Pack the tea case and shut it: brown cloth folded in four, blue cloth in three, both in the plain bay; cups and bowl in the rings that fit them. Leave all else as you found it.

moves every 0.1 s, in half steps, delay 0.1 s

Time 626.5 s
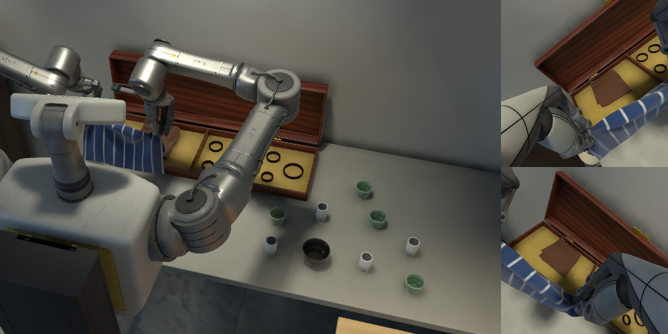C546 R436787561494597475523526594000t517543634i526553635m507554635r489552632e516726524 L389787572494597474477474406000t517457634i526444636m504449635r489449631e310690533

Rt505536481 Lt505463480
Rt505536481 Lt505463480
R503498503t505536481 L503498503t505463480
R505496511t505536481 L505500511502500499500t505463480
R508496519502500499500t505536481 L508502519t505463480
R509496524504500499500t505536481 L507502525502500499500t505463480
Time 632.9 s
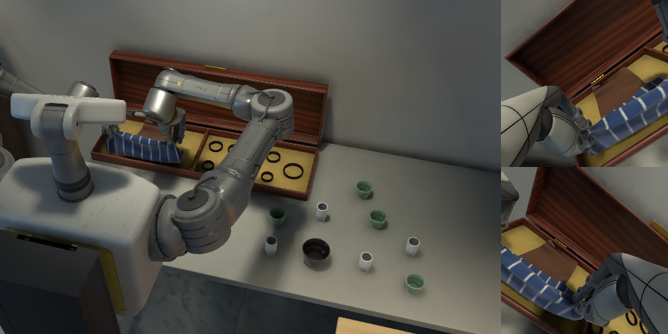C546 R441815582499600493523507597000t517543634i526553635m507554635r489552632e514741525 L394820594498600493476493403000t517457634i526444636m504449635r489449631e317719549

Rt505536481 Lt505463480
Rt505536481 Lt505463480
Rt505536481 Lt505463480
Rt505536481 Lt505463480
Rt505536481 Lt505463480
R501500498499500502500t505536481 L501498498498500501500t505463480
R501502498495500504500t505536481 L501500498496500501500t505463480
R502504499492500502500t505536481 L501504498492500502500t505463480
R502506499490500503500t505536481 L504508499490500503500t505463480
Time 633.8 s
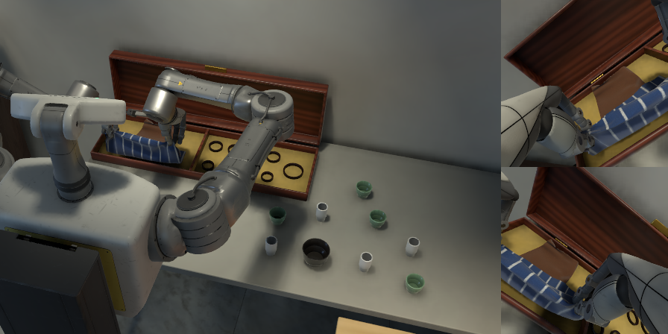C546 R441816582498600491523509597000t517543634i526553635m507554635r489552632e514742525 L394821594498600491476491403000t517457634i526444636m504449635r489449631e318718550

R502508499488500503500t505536481 L502510499488500503500t505463480
R502510499488500503500t505536481 L502510499488500503500t505463480
R502510499488500503500t505536481 L502508499488500503500t505463480
R502510499488500503500t505536481 L500510500487500504500t505463480
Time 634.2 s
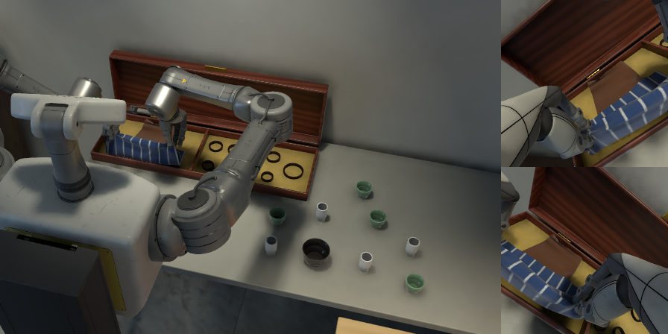C546 R441818582496598483523518596000t517543634i526553635m507554635r489552632e513744525 L394823594496598482477482404000t517457634i526444636m504449635r489449631e322717551

R500510500488500503500t505536481 L502510499487500504500t505463480
R500512500487500504500t505536481 L502510499488500503500t505463480
R502512501487500504500t505536481 L502510501488500503500t505463480
R503512503488500503500t505536481 L502512501487500504500t505463480e539490513
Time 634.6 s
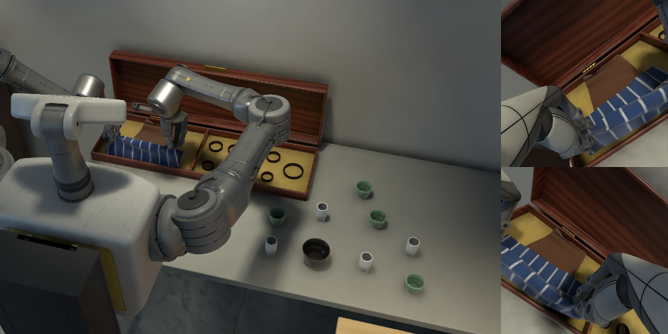C546 R441820582494596474522527594000t517543634i526553635m507554635r489552632e512746526 L394825595494596474477473406000t517457634i526444636m504449635r489449631e326716553

R504514505488502503500t505536481 L501512504487500504500t505463480e535498513
R502514508487502504500t505536481 L504510505488500503500t505463480e529510512
R504514513488500503500t505536481 L502512508488500503500t505463480e524516512
R506512521488500501500t505536481 L503510512488500503500t505463480e529516512
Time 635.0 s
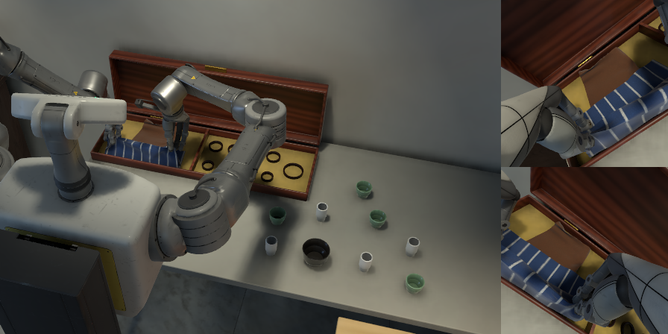C546 R441824584491593465522536590000t517543634i526553635m507554635r489552632e509749526 L394828595492593465478464409000t517457634i527444636m504449635r489449631e332715555

R507514525488500503500t505536481 L504512515488500503500t505463480e529522512
R510514528488500503500t505536481 L505512517488500503500t505463480e533522513
R510516528490500503500t505536481 L505510517488500503500t505463480e535520513
R508516529490500503500t505536481 L506510515490500503500t505463480
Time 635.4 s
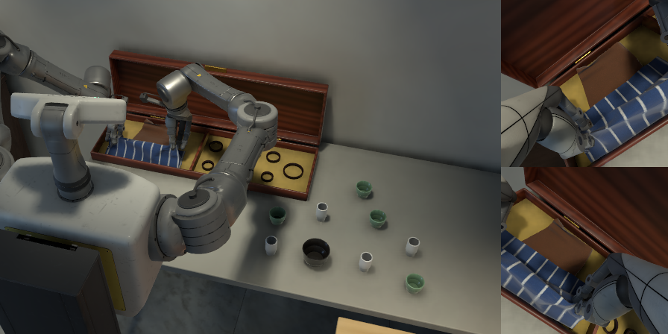C546 R443827590489589455521546586000t517543634i526553635m507554635r489552632e502753528 L395832599490589455479454414000t517457634i527444636m504449635r489449631e338719557

R507518525492500502500t505536481 L506510513492500502500t505463480
R507518523492500502500t505536481 L504510513493500504500t505463480
R506520521492500502500t505536481 L504512513493500504500t505463480
R506522521494500502500t505536481 L505512511492500502500t505463480
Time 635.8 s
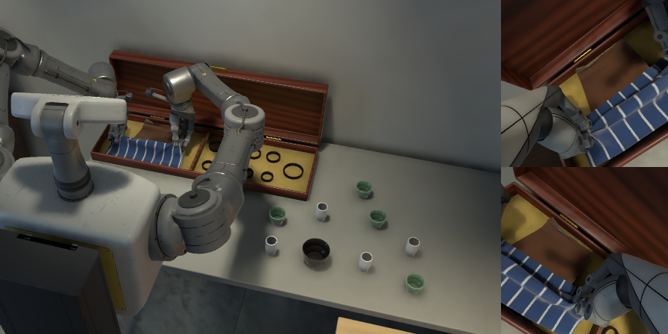C546 R444831596487585449520553583000t517543634i526554635m507554635r489552632e492756529 L396834602488585449480448417000t517457634i527444636m504449635r489449631e343724559

R505522517496500501500t505536481 L505510509494500502500t505463480
R503518512496500501500t505536481 L502510506494500502500t505463480
R504514507496500501500t505536481 L501506504496500501500t505463480
R503510503t505536481 L501504502t505463480
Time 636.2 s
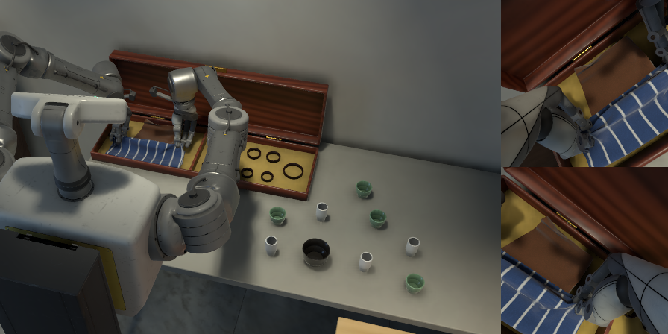C546 R445836600486582445519557580000t517543634i526554635m507554635r489552632e483759530 L396837605487582445480443420000t517456634i527444636m504449635r489449631e346728560

R502506499t505536481 L502502499t505463480
Rt505536481 L501500498500500500500t505463480
Rt505536481 Lt505463480
Rt505536481 Lt505463480
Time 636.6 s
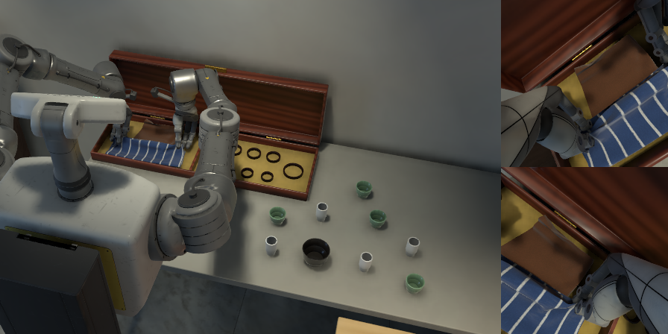C546 R445838601486582445519557580000t517543634i526554635m507554635r489552632e481759530 L396838605487582444481443420000t517456634i527444636m504449635r489449631e346729560

Rt505536481 Lt505463480
Rt505536481 Lt505463480
Rt505536481 Lt505463480
R502494491t505536481 Lt505463480
Rt505536481 Lt505463480
R502496493498500501500t505536481 Lt505463480
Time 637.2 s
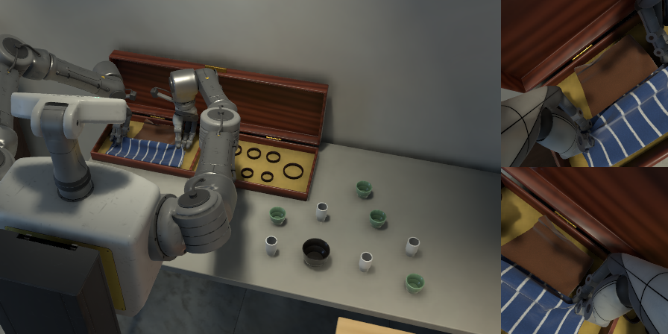C546 R445837600486582445519557580000t517543634i526554635m507554635r489552632e481759530 L396838605487582444481443420000t517456634i527444636m504449635r489449631e346729560

Rt505536481 Lt505463480
Rt505536481 Lt505463480
R501498496502500499500t504534483i493479490m499491495 Lt504465482i493522490m502510495r500499500
R503496495504500499500t502519491i496491496m499500498r499508501 L501496498502500499500t502480490i496508496m502499498r500492501
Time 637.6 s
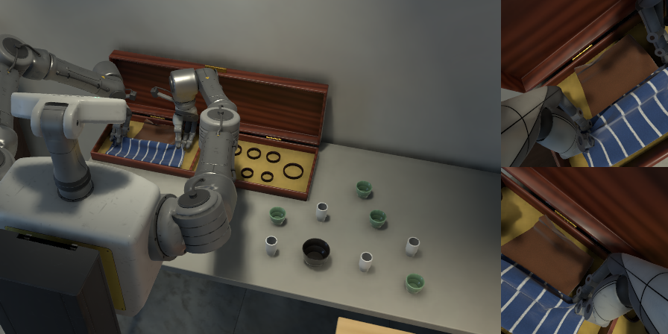C546 R445837600486582444519558580000t517543634i526554635m507554635r489552632e481759530 L396838605487582444481443420000t517456634i527444636m504449635r489449631e346729560

R503494495506500498500t498495499i500512501m500513500r500522502 L502494499506500500500t498504498i498491499m502485501r500481501
R503494497506500498500t497482501i500518500m500519501r500524501 L502494501508500500500t497518500i500480500m502476503r499474501
R501494498506500498500t496479501i500522499m500517500r500514499 L502494499506500498500t496523501i499480499m501480501r500482500
R501494498508500498500i499516499m500513501r500508498 L502494499506500498500t497518502m502485500r500490500
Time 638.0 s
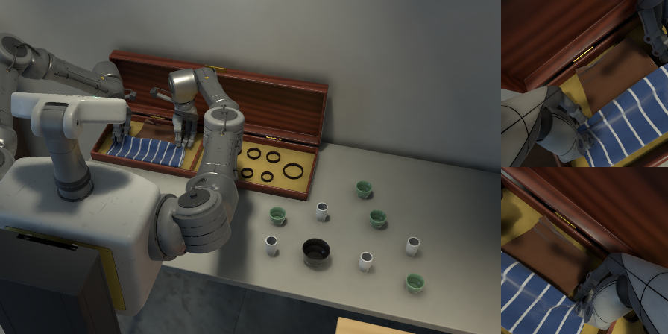C546 R445837601487584447520555581007t517540633i526562636m506565635r489570633e484759530 L396837606487584447480446418006t517459632i525437636m505437636r488433632e346728560

R501494498508500498500t499494500i499507500m500506500 L502494501506500498500t499507500i499495499m502494498
R503494497506500500500r500503499 L502494501508500498500t500501500m501497500e506494500
R501494498506500500500t500501500 L502494501508500498500t500499500i500501500e504496501
R504494499506500498500 L502494499506500500500
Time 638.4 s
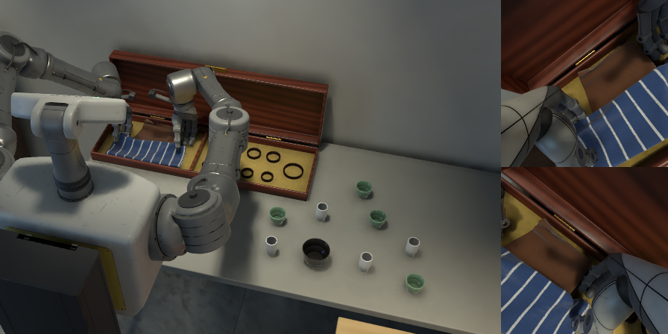C546 R445836601488587451520550584037t514524634i525577636m506577635r489577631e488758530 L397837607489587452479450416037t514476634i524423635m507423635r488423632e345725560

R502490499508500498500 L500492500506500500500m500501500
R501482498510500497500 L501484502508500498500
R503470495510500499500 L501472502512500497500
R504460493514500498500 L500460500513500496500
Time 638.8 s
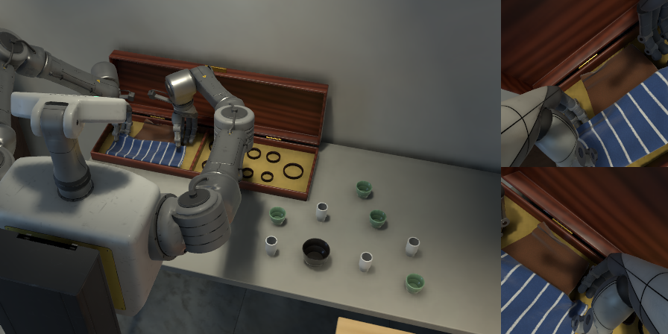C546 R445835602490589456521545587036t514525634i525577636m506577635r489578631e491757530 L397835608489589455479454414036t514475634i524423635m507423636r488423632e344724559

R505454490516500497500 L499452498516500497500
R508450485513500496500 L500450494513500496500e482464489
R509450481512500497500 L500450492513500496500
R509452472512500497500 L497452488512500497500
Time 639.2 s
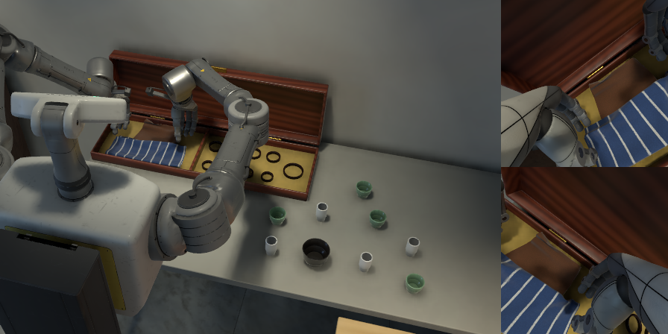C546 R446826601492594466522535591036t514525634i525577636m506577635r489578631e500750529 L397826608492593465478464409036t514475634i524423635m507423635r488423632e339716557

R509454466510500499500 L495458483512500497500
R510462462508500498500 L494462481510500497500
R508470462508500498500 L496470480508500498500
R506478471506500498500 L497478484506500498500
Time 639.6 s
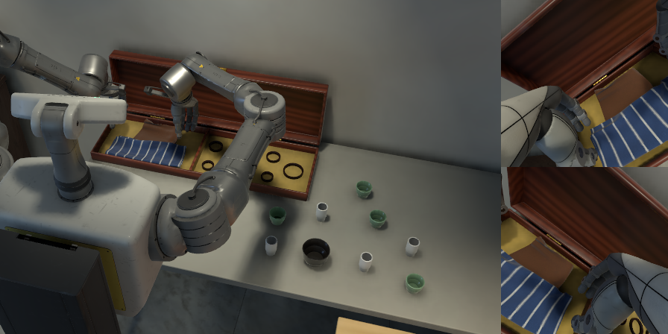C546 R448816594494596474523526594036t514525634i525577636m506577635r489578631e512742526 L396817606494596474477473406036t514475634i524423635m507423635r488423632e330710553

R506486479 L499486488
R505492488500500500500 L500494494502500499500
hold
hold
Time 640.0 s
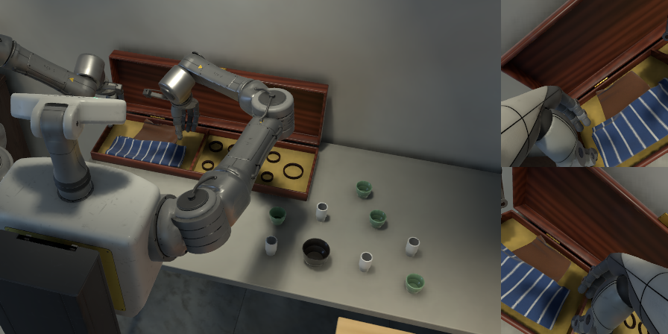C546 R449814591494597477523524594036t514525634i525577636m506577635r489578631e514740525 L395814604495597477477476406036t514475634i524423635m507423635r488423632e328709552

hold
hold
hold
R500500500
hold
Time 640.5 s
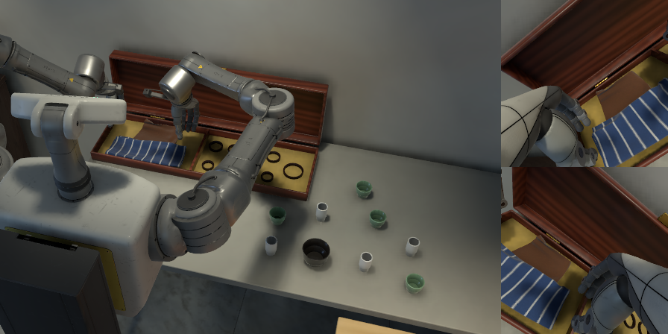C546 R449814591494597476523524594036t514525634i525577636m506577635r489578631e514740525 L395815604495597477477476406036t514475634i524423635m507423635r488423632e328709552

hold
hold
R510496491502500499500t500498500i500502500m500502500r500502500 L507498504t500498500i500502500m500503500r500503500
R518494482t499494500i500506500m500505500r500506500 L516502512504500501500t501494500i500506500m500506500r500507500
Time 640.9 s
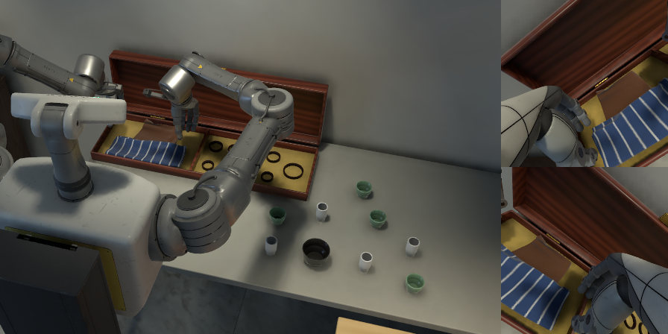C546 R450814591495597477523524594036t514524634i525577636m506578635r489578631e514740525 L396815605495597477477476406035t514475634i524423635m507424635r488423632e329709552

R528494475504500499500t499491500i500509500m500508500r500509500e531506485 L525504520506500500500t501491500i500509500m500509500r500510500
R535494471506500498500t498489500i500511500m500510500r500510500e540500480 L530506525506500498500t502489500i500511500m500511500
R538492466t498490500i500510500m500510500r500509500e543498477 L533508526508500498500t501494500i500505500m500506500r500506499
R537490464504500499500t499494500i500506500e545494474 L531512526510500497500i500505500m500505500r500504500
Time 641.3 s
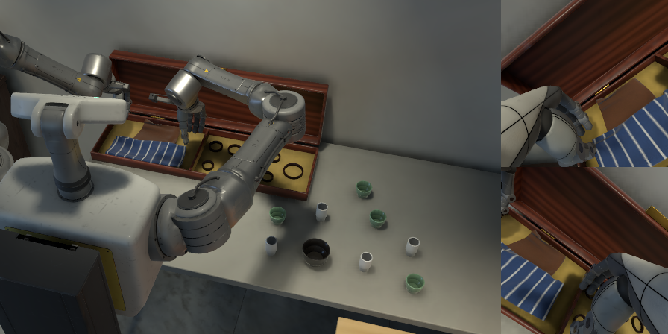C546 R455813586495598480523521595056t513515634i525587636m506587635r488588631e520740522 L400816610495598480477479405016t516465634i524433636m507434636r488433632e332711554

R537492464506500498500e541492476 L529512527510500497500i500501500m500501500r500503500
R539494463506500498500 L528512523510500497500t500494498i500505499m500503499
R541496463504500499500 L527512521510500497500t500499500i500502500m500501500
R541494463504500499500 L526510519510500497500t500499500i500501500m500501500e529526512
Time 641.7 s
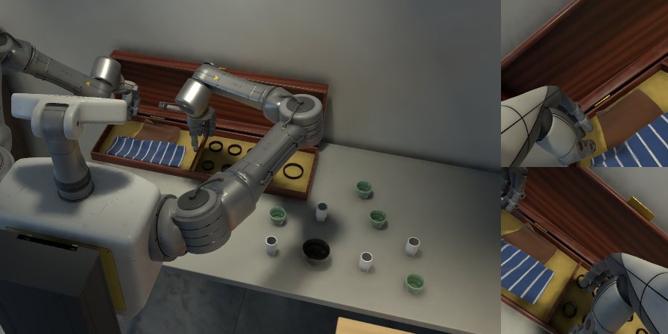C546 R463812579496599484523517596064t512511634i525591636m506592635r488592631e530737516 L407819616497599486476486404009t517462633i524437635m507437635r489436632e337716557

R539498462504500499500 L523516514508498498500t500494498i500504499m500502499
R539498462506500498500 L520514513508500500500t500501501i501500500m500499500
R539498463506500498500 L520514513508500500500t500500501i500499500m500499500
R539500462506500498500 L520514511508500498500
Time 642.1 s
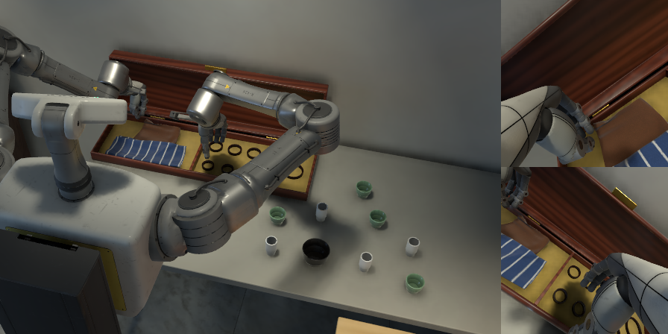C546 R473812571497599489523512597064t512511634i525591636m506592635r488592631e541735507 L412823620498600492477492403007t517461634i525438635m507437635r489436632e342722559

R541502461506500498500 L519516509508500498500
R539502462506500498500 L519516507508500498500
R537502462506500498500 L516518504506500498500
R537502462506500498500 L512520505506500498500
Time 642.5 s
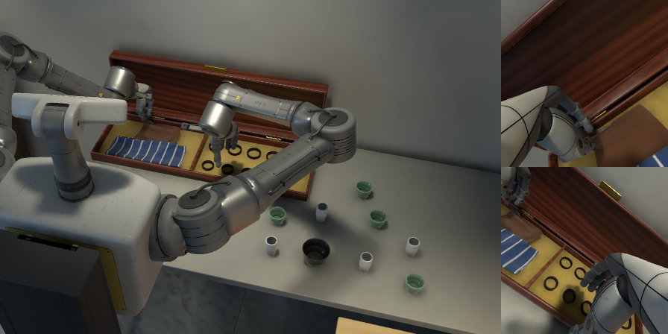C546 R481812564498600493523507597064t512511634i525591636m506592635r488592631e547734501 L416826622499600497476496403009t517462635i524437635m507437635r489436632e344727560

R535502463506500498500 L507526504506500498500
R532504466506500498500 L507530502
R525504472506500498500 L502534501e516534504
R520504477504500499500 L500534500e516532504
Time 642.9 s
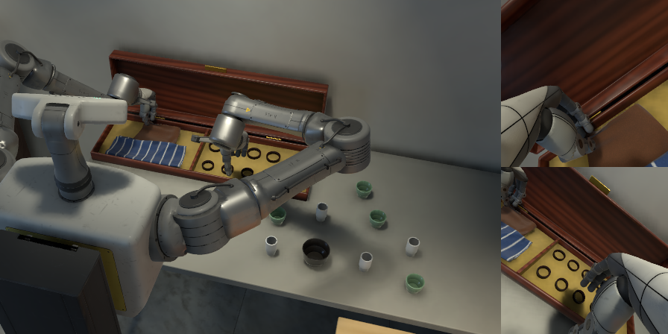C546 R488813557499600498523502597064t512511634i525591636m506592635r488592631e554734492 L418832624500600499476499403009t517461635i524437635m507437635r489436632e346733560

R514502483504500499500 L499530498e511530501
R509502487 L499522498502500499500e508522500
R504500493 L499514498
hold
